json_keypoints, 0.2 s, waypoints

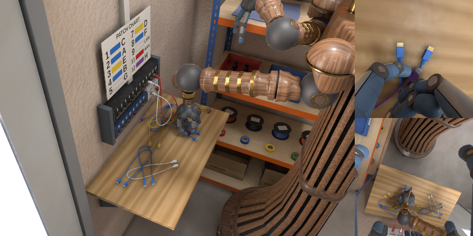R 355 -166 592, -19 15 -97, 43 90 5, 195, tips 0 -110 179, 109 0 179, 0 109 179, -109 0 179. L 576 -25 22, -15 16 -98, -72 66 21, 0, tips 0 -21 147, 20 0 179, 0 24 105, -19 0 179. Base. Camera 266 1226 1254, 22 -72 -66, -94 -34 5
{"right": {"points": [378.9, -183.8, 708.4, 308.7, -262.8, 586.6, 402.2, -69.1, 597.5], "thumb": [0.0, -109.7, 178.9], "index": [109.4, 0.0, 179.0], "middle": [0.0, 109.5, 179.0], "ring": [-109.4, 0.0, 179.0]}, "left": {"points": [593.1, -44.2, 139.2, 568.4, -18.6, 24.1, 582.8, -31.7, 19.8], "thumb": [0.0, -20.8, 147.5], "index": [19.7, -0.1, 178.8], "middle": [0.0, 24.4, 104.6], "ring": [-19.2, 0.0, 179.0]}, "base": [0.0, 0.0, 0.000]}

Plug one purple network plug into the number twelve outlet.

{"right": {"points": [379.2, -184.4, 708.3, 308.7, -263.0, 586.4, 402.7, -69.5, 597.6], "thumb": [0.0, -109.6, 178.9], "middle": [0.0, 109.4, 179.0]}, "left": {"points": [594.0, -44.3, 136.1, 569.2, -18.7, 21.1, 583.7, -31.8, 16.8], "thumb": [0.0, -25.8, 141.0], "index": [20.2, -0.1, 179.3], "middle": [0.0, 24.9, 110.4], "ring": [-18.6, 0.8, 179.0]}, "base": [0.1, -0.2, 0.000]}
